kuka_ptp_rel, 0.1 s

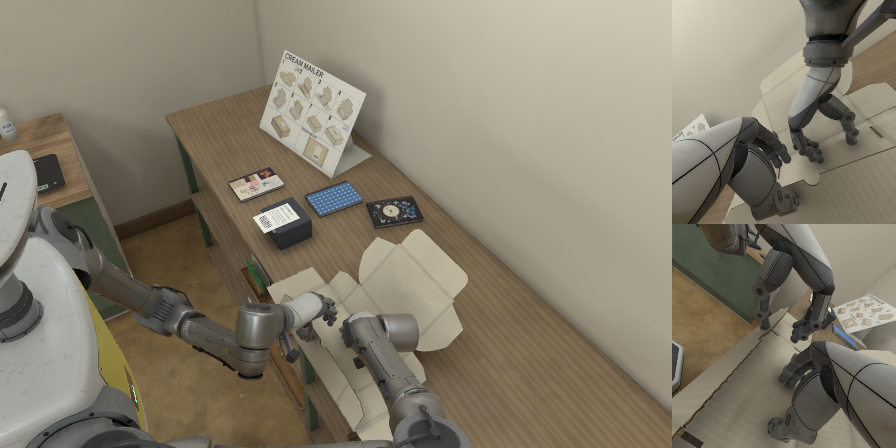R joints 72 42 -93 100 91 -30 -24, 581 -25 19, 1 0 -100, 1 100 0, 50, tips 13 18 134, 24 84 135, 6 84 135, -11 85 131. L joints 19 11 -56 115 -29 -101 68, 522 45 70, 25 7 -97, -94 -24 -26, 39, tips 14 -21 134, 24 -75 134, 6 -78 135, -12 -77 131. Torso joints 812. Base. Camera 215 -528 1056, 37 61 -70, 85 -53 -1

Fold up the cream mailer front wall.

R: PTP_REL {A1 0.11, A2 0.07, A3 0.05, A4 0.10, A5 0.09, A6 -0.09, A7 0.03}
R: GRIP(49.4)
L: PTP_REL {A1 -0.81, A2 1.43, A3 -0.31, A4 2.55, A5 0.95, A6 0.78, A7 -1.27}
L: GRIP(50.1)
L: SET_thumb({thumb_x -0.3, thumb_y 6.8, thumb_z 0.4})
L: SET_index({index_x 0.0, index_y -6.3, index_z 0.4})
L: SET_middle({middle_x 0.0, middle_y -4.3, middle_z 0.4})
L: SET_ring({ring_x 0.0, ring_y -6.2, ring_z 0.0})
SET_torso({t1 -1.5})
